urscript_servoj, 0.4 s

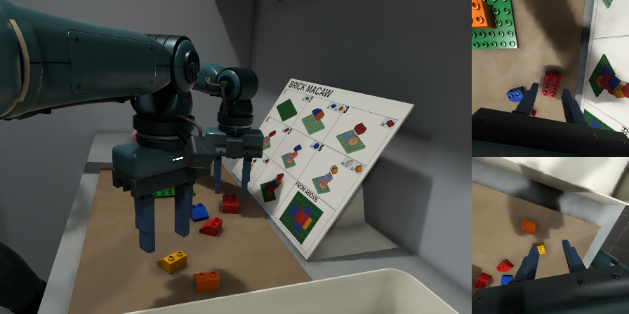R joints 89 65 -92 120 -92 88 -66, 387 -268 99, 0 -1 -100, -85 -52 0, 44. L joints 84 -4 -91 51 -94 86 -49, 542 -50 59, 0 0 -100, 97 -25 0, 44. Torso joints 346. Base. Camera 349 -644 327, 30 90 -31, 95 -30 6
servoj([1.5527, 1.1341, -1.5997, 2.0991, -1.6067, 1.5388, -1.1511]) # right
rq_move(154) # right
servoj([1.4719, -0.0762, -1.5951, 0.8913, -1.6384, 1.4947, -0.8482]) # left
rq_move(154) # left
set_torso([0.346])
set_base([0.000, 0.000, 0.0000])

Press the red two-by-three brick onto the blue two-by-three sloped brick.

servoj([1.4296, -0.0880, -1.6167, 0.8608, -1.6588, 1.4518, -0.8619]) # left
